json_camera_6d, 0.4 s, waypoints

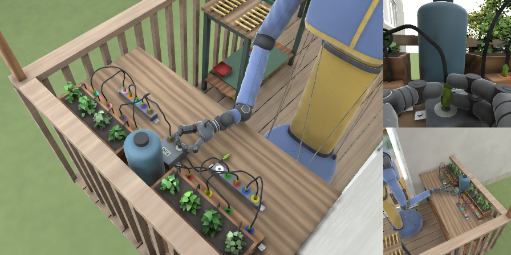R -60 74 1534, -86 41 -30, -51 -68 53, 5, tips 0 -17 158, 15 8 160, -15 14 160. Base. Camera 2195, 0 -58 -81
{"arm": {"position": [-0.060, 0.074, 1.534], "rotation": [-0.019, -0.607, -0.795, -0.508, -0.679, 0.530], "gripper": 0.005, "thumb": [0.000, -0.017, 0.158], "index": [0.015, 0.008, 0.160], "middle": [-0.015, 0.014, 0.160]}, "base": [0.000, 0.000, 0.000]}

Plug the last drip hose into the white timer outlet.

{"arm": {"position": [-0.059, 0.084, 1.549], "rotation": [-0.029, -0.591, -0.806, -0.507, -0.687, 0.521], "gripper": 0.000, "thumb": [0.000, 0.006, 0.143], "index": [0.015, -0.012, 0.147], "middle": [-0.015, -0.006, 0.148]}, "base": [0.000, 0.000, 0.000]}
